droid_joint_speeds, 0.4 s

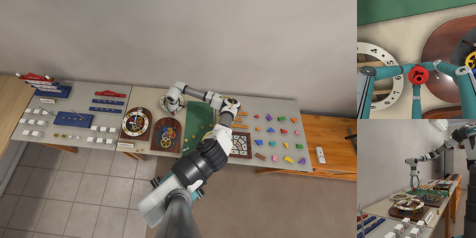R joints 29 59 -42 95 -118 84 110, 454 -342 93, 1 0 -100, -10 100 0, 9, tips 0 -8 198, 9 5 198, -12 7 199. Torso joints 507. Base. Head -39 67. Camera 21 -48 1228, 30 -24 -92, -62 -78 0

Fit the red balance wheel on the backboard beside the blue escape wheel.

[0.13, -0.28, -0.19, 0.34, -0.16, 0.26, 0.00, 1.00, 0.000, 0.000, 0.000, 0.000, 0.000, 0.000, 0.002, 0.002, 0.000, 0.000, 0.000, 0.000, 0.000, 0.00, 0.00]
